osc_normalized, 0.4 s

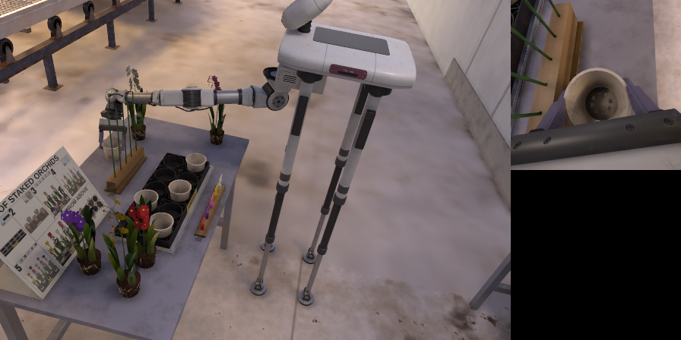R 886 282 70, -17 62 -76, 97 26 0, 81. Base. Camera 118 1569 1107, 8 -79 -61, -97 -19 13

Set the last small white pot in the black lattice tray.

[0.002, 0.036, 0.448, 0.003, -0.002, -0.090, -0.41, 0.000, 0.000, 0.000]
